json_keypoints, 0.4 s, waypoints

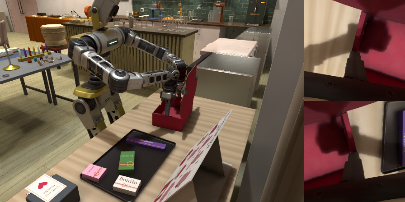R 484 -119 872, -1 -21 -98, -1 -98 21, 0. L 486 114 872, -1 21 -98, 0 -98 -21, 0. Base. Camera 784 -1081 1445, -33 83 -45, 93 38 0
{"right": {"points": [485.4, -93.1, 989.0, 483.9, -109.0, 869.7, 483.7, -128.5, 873.9]}, "left": {"points": [487.4, 88.0, 988.9, 485.8, 103.9, 869.6, 485.8, 123.5, 873.9]}, "base": [0.0, 0.0, 0.000]}

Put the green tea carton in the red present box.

{"right": {"points": [478.1, -113.8, 1033.0, 475.5, -116.5, 912.6, 475.3, -136.4, 914.8]}, "left": {"points": [480.4, 108.4, 1032.2, 477.7, 111.8, 911.9, 477.8, 131.7, 914.1]}}
